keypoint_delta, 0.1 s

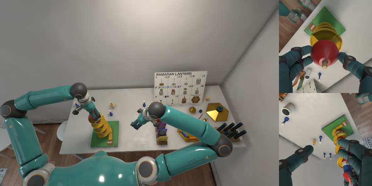R -19 750 342, -36 90 23, -53 1 -85, 47, tips 0 -32 145, 12 32 146, -12 32 147. L -278 759 387, 1 100 2, -69 -1 72, 47, tips 0 32 145, 12 -33 146, -12 -31 147. Base. Camera 1112, -1 82 57, 100 1 0

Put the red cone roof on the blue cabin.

R510508508501502496505502504t500501500i500499500m500499500 L500501500509500491491499509t500501500i500499500m500499500 B500500500
